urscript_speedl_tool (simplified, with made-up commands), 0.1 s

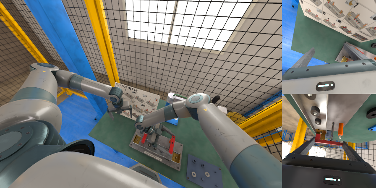R 203 694 182, 78 52 -34, 40 0 92, 118. L -145 655 361, 0 100 0, 99 0 15, 128. Base. Camera 1668, 0 73 68, 100 0 0

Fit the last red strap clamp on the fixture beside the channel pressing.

right: speedl(in_tool([0.019, 0.003, 0.012, 0.00, 0.00, 0.00]), a=5)
right: rq_move(40)
left: speedl(in_tool([0.000, 0.000, 0.000, 0.00, 0.00, 0.00]), a=5)
left: rq_move(0)
set_base([0.000, 0.000, 0.00])
